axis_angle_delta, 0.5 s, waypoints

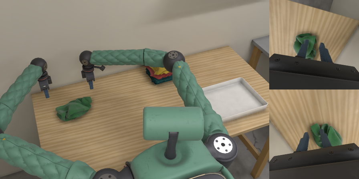R 897 128 140, -1 0 -100, -100 8 1, 34. L 876 394 176, 0 0 -100, 100 1 0, 34. Base. Camera -486 340 1389, 69 -25 -68, -35 -94 -1

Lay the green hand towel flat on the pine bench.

right position: 1.1 1.6 -8.5; rotation: -0.01 -0.06 -1.00 5.1
left position: 0.0 -0.1 0.1
base: 0.0 0.0 0.0
